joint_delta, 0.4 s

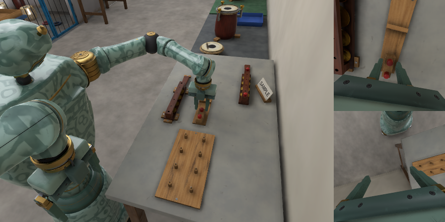R joints 142 45 -99 116 -97 118 -150, 410 -182 272, 0 0 -100, 0 100 0, 110. L joints 102 63 -93 91 122 -104 -26, 534 403 55, 0 1 -100, 100 7 0, 36. Torso joints 231. Base. Camera 706 -316 713, -32 66 -68, 92 37 -7

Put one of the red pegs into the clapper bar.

L491499500499491511495500 B500500500
